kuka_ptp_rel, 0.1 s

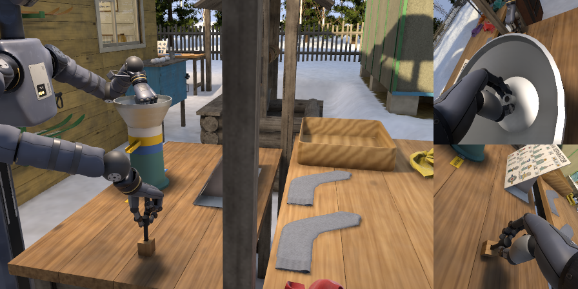R joints 49 70 -71 89 108 -44 -56, 497 -355 103, 0 0 -100, 54 84 0, 14, tips 15 33 124, 24 61 125, 5 63 125, -10 40 61, -21 39 55. L joints 41 48 -35 127 72 -82 -6, 436 142 274, 5 3 -100, -45 89 0, 15, tips 15 -29 124, 23 -60 126, 6 -58 125, -10 -43 56, -22 -42 51. Torso joints 729. Base. Camera 669 -1314 614, 3 96 -29, 100 -3 -1

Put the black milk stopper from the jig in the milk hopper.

R: GRIP(0.1)
L: PTP_REL {A1 -0.04, A2 -0.03, A3 -0.04, A4 -0.02, A5 -0.08, A6 0.04, A7 -0.02}
L: GRIP(0.4)
L: SET_thumb({thumb_x -0.6, thumb_y 1.6, thumb_z 0.5})
L: SET_index({index_x 0.4, index_y -1.5, index_z 0.5})
